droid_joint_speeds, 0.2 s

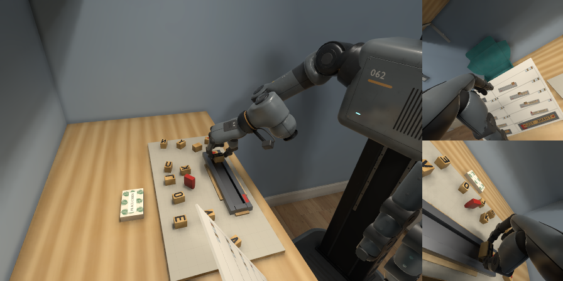R joints 8 50 -35 136 -1 -113 65, 438 -285 66, -9 -33 -94, 88 -47 8, 14, tips 16 25 123, 25 66 124, 6 45 64, -14 43 56. L joints 60 71 -27 122 71 -97 55, 558 211 340, 0 0 -100, -100 0 0, 96, tips 17 13 122, 29 -106 123, 6 -107 125, -18 -107 121. Torso joints 595. Base. Camera 794 233 509, -45 -72 -53, -86 51 4

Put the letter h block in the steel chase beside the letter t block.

[-0.08, 0.02, 0.01, -0.02, -0.04, 0.11, 0.03, 1.00, 0.000, 0.000, 0.000, 0.000, 0.000, 0.000, 0.000, 0.000, 0.000, 0.000, 0.000, 0.000, 0.01, -0.01, -0.01, 0.00, 0.00, 0.00, 0.00, 0.00, 0.000, 0.000, 0.000, 0.000, 0.000, 0.000, 0.000, 0.000, 0.000, 0.000, 0.000, 0.000, 0.000, 0.000, 0.000, 0.00]
